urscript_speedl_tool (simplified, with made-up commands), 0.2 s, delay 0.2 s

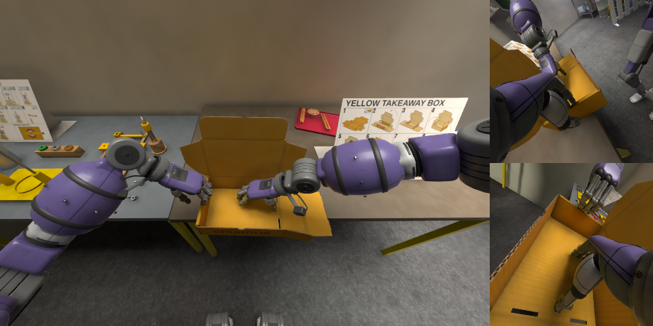R 42 525 253, -3 100 2, -97 -3 23, 96, tips 15 -13 122, 21 104 125, 4 108 125, -13 107 122. L -149 449 232, 2 100 2, -100 2 2, 30, tips 15 -24 125, 21 -70 125, 4 -68 125, -12 -69 122. Base. Head -1 50. Camera 1320, 0 76 65, 100 0 0

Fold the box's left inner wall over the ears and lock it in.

right: speedl(in_tool([0.000, 0.000, 0.000, 0.00, 0.00, 0.00]), a=5)
right: rq_move(17)
right: set_thumb([0.000, 0.000, 0.000])
right: set_index([0.000, 0.000, 0.000])
right: set_middle([0.001, -0.021, 0.001])
right: set_ring([0.000, 0.000, 0.000])
left: speedl(in_tool([0.000, 0.000, 0.000, 0.00, 0.00, 0.00]), a=5)
left: rq_move(151)
left: set_thumb([0.000, 0.000, 0.000])
left: set_index([0.000, 0.000, 0.000])
left: set_middle([0.001, -0.013, 0.000])
left: set_ring([0.000, 0.000, 0.000])
set_base([0.000, 0.000, 0.00])
set_head([0.00, 0.00])
